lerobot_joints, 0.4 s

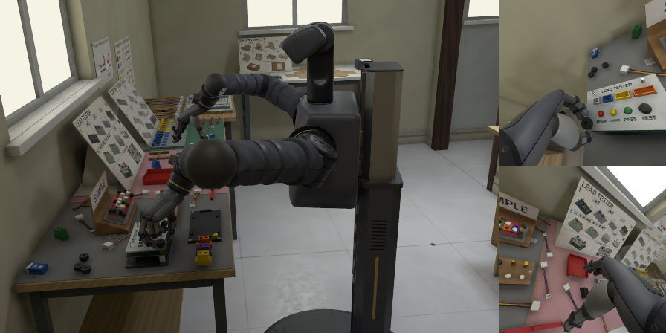R joints 100 58 -82 125 -112 95 -100, 489 -226 172, 0 0 -100, 97 -26 0, 96, tips 15 -12 123, 21 106 124, 4 106 125, -13 107 122, -28 104 102. L joints 121 58 -126 135 -119 87 -64, 441 272 72, -1 0 -100, -79 -61 0, 26, tips 15 -26 124, 24 -67 125, 7 -67 125, -10 -40 66, -21 -39 60. Torso joints 532. Base. Camera 35 1300 659, 15 -92 -35, -99 -15 -4
{"right_j1.pos": 100.2, "right_j2.pos": 57.5, "right_j3.pos": -81.9, "right_j4.pos": 125.5, "right_j5.pos": -112.5, "right_j6.pos": 94.9, "right_j7.pos": -100.2, "right_grip.pos": 100, "right_thumb_x.pos": 14.9, "right_thumb_y.pos": -12.0, "right_thumb_z.pos": 123.1, "right_index_x.pos": 21.1, "right_index_y.pos": 105.7, "right_index_z.pos": 124.2, "right_middle_x.pos": 4.0, "right_middle_y.pos": 106.3, "right_middle_z.pos": 125.3, "right_ring_x.pos": -12.5, "right_ring_y.pos": 106.7, "right_ring_z.pos": 121.6, "right_little_x.pos": -28.1, "right_little_y.pos": 104.4, "right_little_z.pos": 102.2, "left_j1.pos": 121.3, "left_j2.pos": 57.6, "left_j3.pos": -125.9, "left_j4.pos": 135.4, "left_j5.pos": -118.9, "left_j6.pos": 87.4, "left_j7.pos": -64.3, "left_grip.pos": 27, "left_thumb_x.pos": 14.9, "left_thumb_y.pos": -25.6, "left_thumb_z.pos": 124.1, "left_index_x.pos": 24.2, "left_index_y.pos": -67.2, "left_index_z.pos": 124.9, "left_middle_x.pos": 6.7, "left_middle_y.pos": -66.7, "left_middle_z.pos": 125.5, "left_ring_x.pos": -9.8, "left_ring_y.pos": -40.1, "left_ring_z.pos": 65.9, "left_little_x.pos": -21.4, "left_little_y.pos": -38.9, "left_little_z.pos": 59.8, "t1.pos": 531.7, "forward.pos": 0.0, "left.pos": 0.0, "turn_left.pos": 0.0}

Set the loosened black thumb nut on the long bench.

{"right_j1.pos": 100.1, "right_j2.pos": 57.6, "right_j3.pos": -81.9, "right_j4.pos": 125.5, "right_j5.pos": -112.6, "right_j6.pos": 94.8, "right_j7.pos": -100.3, "right_grip.pos": 100, "right_thumb_x.pos": 14.9, "right_thumb_y.pos": -12.0, "right_thumb_z.pos": 123.1, "right_index_x.pos": 21.1, "right_index_y.pos": 105.6, "right_index_z.pos": 124.3, "right_middle_x.pos": 3.9, "right_middle_y.pos": 106.3, "right_middle_z.pos": 125.3, "right_ring_x.pos": -12.6, "right_ring_y.pos": 106.7, "right_ring_z.pos": 121.6, "right_little_x.pos": -28.2, "right_little_y.pos": 104.3, "right_little_z.pos": 102.2, "left_j1.pos": 121.4, "left_j2.pos": 69.5, "left_j3.pos": -126.0, "left_j4.pos": 137.7, "left_j5.pos": -125.4, "left_j6.pos": 73.0, "left_j7.pos": -93.0, "left_grip.pos": 15, "left_thumb_x.pos": 14.9, "left_thumb_y.pos": -31.6, "left_thumb_z.pos": 124.1, "left_index_x.pos": 24.2, "left_index_y.pos": -61.1, "left_index_z.pos": 125.0, "left_middle_x.pos": 6.6, "left_middle_y.pos": -63.8, "left_middle_z.pos": 125.1, "left_ring_x.pos": -9.9, "left_ring_y.pos": -40.3, "left_ring_z.pos": 65.5, "left_little_x.pos": -21.2, "left_little_y.pos": -38.9, "left_little_z.pos": 59.8, "t1.pos": 532.1, "forward.pos": 0.0, "left.pos": -0.1, "turn_left.pos": 0.0}
